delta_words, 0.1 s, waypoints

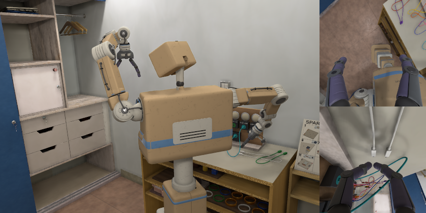R 536 689 1609, -48 81 34, -57 0 -82, 3, tips 0 -10 146, 0 9 146. L -198 153 1431, -4 99 15, 95 -1 30, 126, tips 0 75 146, 0 -74 147. Base. Camera 741, -1 23 97, 100 5 0

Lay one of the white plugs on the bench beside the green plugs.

R right 4 down 16 near 4 ccw 1 tipleft 1 open 1t500500500i500501500 L right 0 tipaway 0 B499500500
